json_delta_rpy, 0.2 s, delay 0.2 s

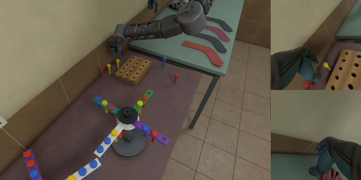R 282 -210 249, 0 0 -100, 57 -82 0, 60, tips 15 9 124, 21 84 125, 4 84 125, -12 85 122. L 514 268 160, 0 0 -100, -56 83 0, 35, tips 15 -22 124, 24 -72 126, 7 -72 125, -10 -40 66. Base. Camera 369 1155 797, 2 -67 -74, -100 -4 2

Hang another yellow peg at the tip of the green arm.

{"left": {"position": {"x": 1.3, "y": -14.2, "z": -20.8}, "rotation": {"roll": 0.0, "pitch": 0.0, "yaw": -5.5}}}
